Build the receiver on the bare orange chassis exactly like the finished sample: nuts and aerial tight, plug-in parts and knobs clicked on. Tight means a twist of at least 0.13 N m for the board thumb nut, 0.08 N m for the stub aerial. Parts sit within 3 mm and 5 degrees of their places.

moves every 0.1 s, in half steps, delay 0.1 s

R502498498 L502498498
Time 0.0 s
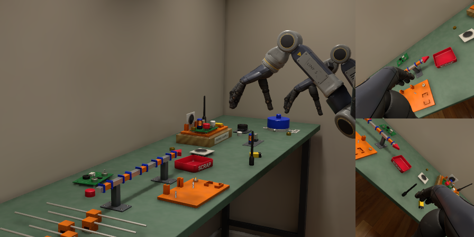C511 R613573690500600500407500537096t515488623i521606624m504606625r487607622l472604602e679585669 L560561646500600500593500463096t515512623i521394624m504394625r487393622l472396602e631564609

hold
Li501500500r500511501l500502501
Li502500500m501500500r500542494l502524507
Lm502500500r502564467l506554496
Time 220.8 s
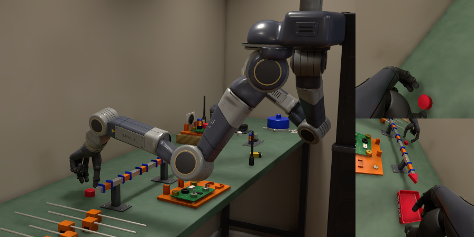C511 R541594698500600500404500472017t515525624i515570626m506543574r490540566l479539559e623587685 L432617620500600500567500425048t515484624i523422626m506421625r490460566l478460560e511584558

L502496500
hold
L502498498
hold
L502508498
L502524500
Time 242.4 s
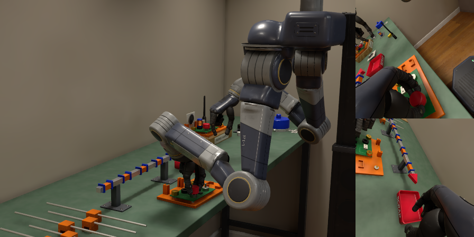C511 R541594698500600500404500472017t515525624i515570626m506543574r490540566l479539559e623587685 L512617605504600502445503417023t516473624i524435625m506436625r490457556l478458551e542595534

L502506498t502479493i497515495
L502502500
L500502502
hold
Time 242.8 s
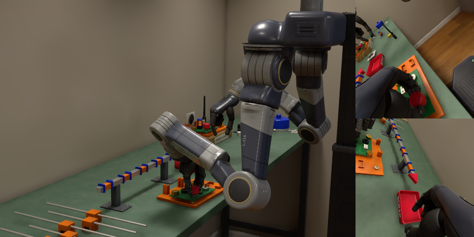C511 R541594698500600500404500472017t515525624i515570626m506543574r490540566l479539559e623587685 L513617605503600501445503417023t516473624i523435625m506436624r490457556l478458551e542595535

L500504500
hold
L500506498t501479494i499514496
hold
L503502503
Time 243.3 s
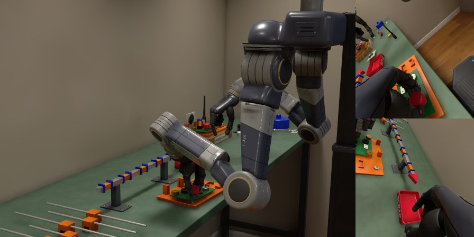C511 R541594698500600500404500472017t515525624i515570626m506543574r490540566l479539559e623587685 L513617605503600502445503417023t516473624i524435625m506436624r490457556l478458551e543595535

L500502500
L500504498
hold
L500506500
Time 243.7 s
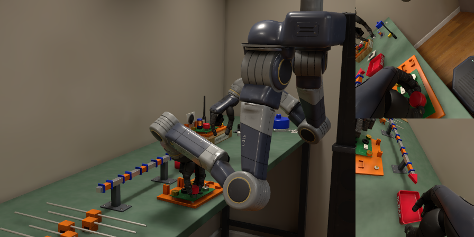C511 R541594698500600500404500472017t515525624i515570626m506543574r490540566l479539559e623587685 L513617605503600501445503417023t515474624i524436625m506436624r490457556l478458551e542595535

hold
L502504500
L502502502
hold
L502504500
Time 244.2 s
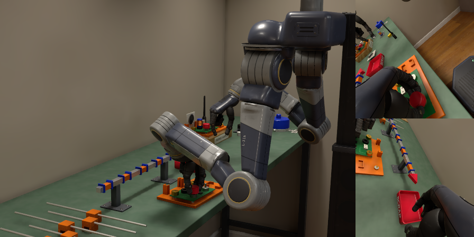C511 R540594698500600500404500472017t515525624i515570626m506543574r490540566l479539559e623587685 L513617606503600501445503416023t515474624i524436625m506436624r490457556l478458551e542595535

hold
L502506500
hold
L504504501
L504502501
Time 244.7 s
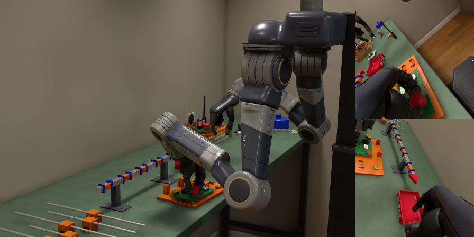C511 R541594698500600500404500472017t515525624i515570626m506543574r490540566l479539559e623587685 L513617605503600501445503416023t514474624i524436625m506436624r490457556l478458551e543595535

hold
L502504500
hold
L502506500t504478493i497513495m500506498
hold
L504502499
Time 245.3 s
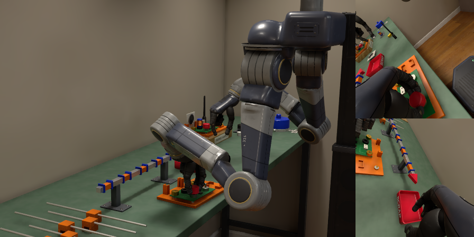C511 R541594698500600500404500472017t515525624i515570626m506543574r490540566l479539559e623587685 L513617605503600501445503416023t514474624i523436625m506436624r490457556l478458551e543595535

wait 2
L502504500
hold
L502506500
L504506499
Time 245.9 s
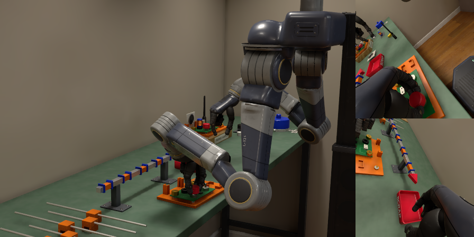C511 R541594698500600500404500472017t515525624i515570626m506543574r490540566l479539559e623587685 L513617606503600502445503416023t514473624i523436625m506436624r490457556l478458551e543595535

L505502497
L503502497
L502504498
L500506498
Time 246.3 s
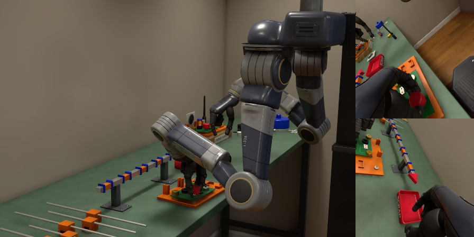C511 R541594698500600500404500472017t515525624i515570626m506543574r490540566l479539559e623587685 L513617605503600502445503417023t514473624i523436625m506436625r490457556l478458551e544595535

hold
hold
L502506498
L503502495
L501502496
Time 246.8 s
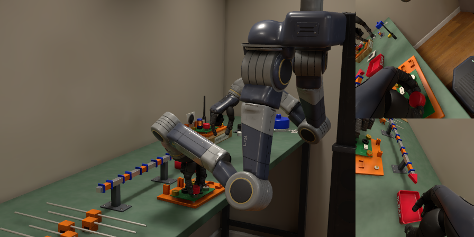C511 R541594698500600500404500472017t515525624i515570626m506543574r490540566l479539559e623587685 L513617605503600502445503416023t514473624i523436625m506436625r490457556l478458551e544595535

L502504498
L502506498
hold
L502506498
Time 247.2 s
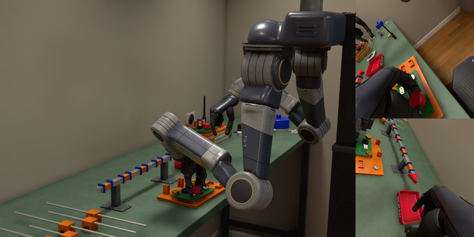C511 R541594698500600500404500472017t515525624i515570626m506543574r490540566l479539559e623587685 L513617605503600502445503416023t514473624i523435625m506435625r490457556l478458551e544595535

L501504496
hold
hold
L502504498
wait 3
L499502494
hold
L501502494t505479494i498515495m500508497
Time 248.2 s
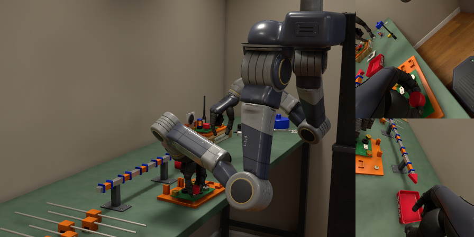C511 R541594698500600500404500472017t515525624i515570626m506543574r490540566l479539559e623587685 L513617605504600502445503417023t514473624i523435625m506435625r490457556l478458551e544595535

L499498494
L497500495
L499504496
L502506500
L502506500
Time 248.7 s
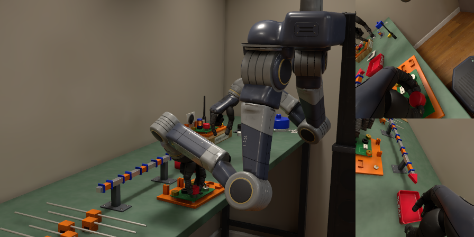C511 R541594698500600500404500472017t515525624i515570626m506543574r490540566l479539559e623587685 L513617605503600502445503416023t515473624i523435625m506435624r490457556l478458551e544595535

L502508500
hold
L500504500
L500502500
hold
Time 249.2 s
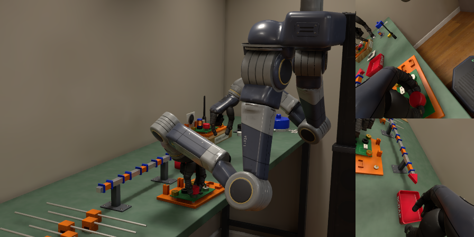C511 R541594698500600500404500472017t515525624i515570626m506543574r490540566l479539559e623587685 L513617605503600501445503416023t516473624i523435625m506436624r490457556l478458551e543595535

hold
L502506500t503470489i497519493m500511496
L502510500t504464485i497522491m500514494
L502514500t504463485
L502516500
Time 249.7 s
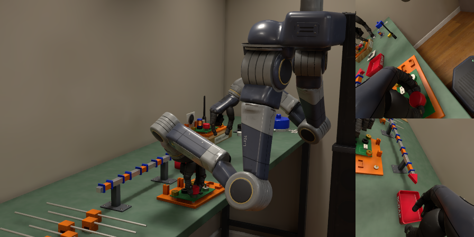C511 R541594698500600500404500472017t515525624i515570626m506543574r490540566l479539559e623587685 L513617605503600502445503416022t515473624i523436624m506436624r490457556l478458551e544595535

Lt504462484i498519494m499516493
L500516500
hold
L500516500
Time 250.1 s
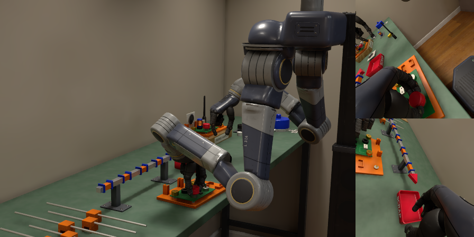C511 R541594698500600500404500472017t515525624i515570626m506543574r490540566l479539559e622587685 L513618605503600502445503416021t514473624i524436625m506437624r490457556l478458551e544595535

hold
L500516498
hold
L500518498t508453475i496524490m499520490
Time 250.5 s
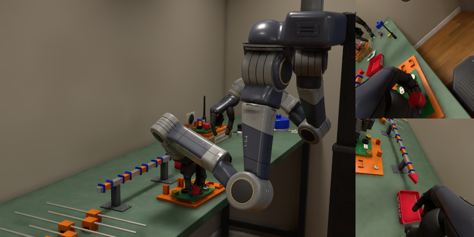C511 R541594698500600500404500472017t515525624i515570626m506543574r490540566l479539559e623587685 L513618605503600502445503416021t513473624i524436625m506437624r490457556l478458551e544595535

L500520498t508451472i496525489m499521489
L500522498t509451472i496526489m501521489
L498522500
L500522502
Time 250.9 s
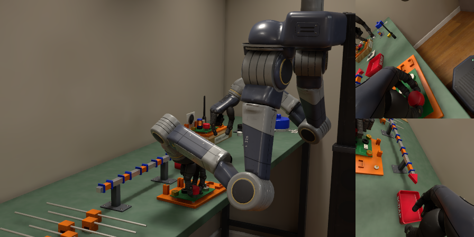C511 R541594698500600500404500472017t515525624i515570626m506543574r490540566l479539559e623587685 L513619605503600502445503416017t513470623i527438625m499439622r490457556l478458551e545595535

L503522503i491521491m506519491
hold
hold
hold
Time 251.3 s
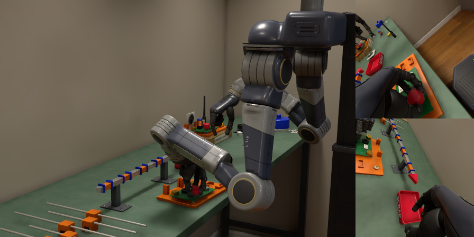C511 R541594698500600500404500472017t515525624i515570626m506543574r490540566l479539559e622587685 L512619605502600502446503416016t514470623i532440624m506437623r490457556l478458551e545595535

hold
L502498498500500500500t506460480i488518492m498518492
Lt502484495i495506498m499507497
Lt500501500i500501499m500501499
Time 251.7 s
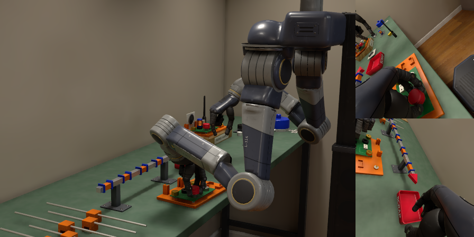C511 R541594698500600500404500472017t515525624i515570626m506543574r490540566l479539559e623587685 L512619605503600502446503416017t514469623i531438625m505435624r490457556l478458551e545596535

L502502502t501503500i502500499m502500499
Lt501504500i502499500m501498500
Lt500504500i501497500m501497500
Lt500511500i499487500m501488501r500501502l500501501
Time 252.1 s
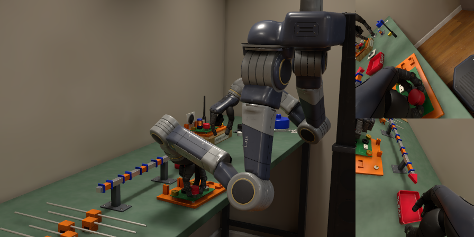C511 R541594698500600500404500472017t515525624i515570626m506543574r490540566l479539559e623587686 L512619605503600502446503416023t515473623i533437624m506433624r490457556l478458551e545596536

Lt500510501i494487501m501487501r500502506l501502506
Lt501506501i494491501m500492501r500502504l500502504
Li494497501m499500501r500502506l501502504
L502498500i495500500r500501505l501502503
